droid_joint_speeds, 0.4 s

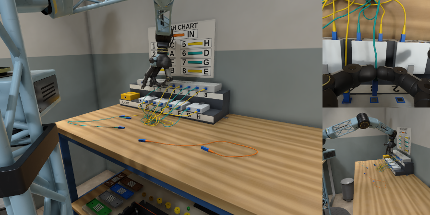R joints 61 68 51 66 -44 71 -53, 727 -489 149, -3 12 -99, 78 63 5, 0, tips 0 -12 158, 30 95 176, 0 10 160, -30 95 176. Torso joints 596. Base. Camera -366 -271 347, 94 -19 -28, -21 -98 -4

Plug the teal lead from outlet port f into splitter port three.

[-0.05, 0.04, -0.02, -0.14, 0.00, 0.06, -0.05, 1.00, 0.000, 0.000, 0.000, 0.000, 0.000, 0.000, 0.000, 0.000, 0.000, 0.000, 0.000, 0.000, 0.000, 0.000, 0.000, 0.000]
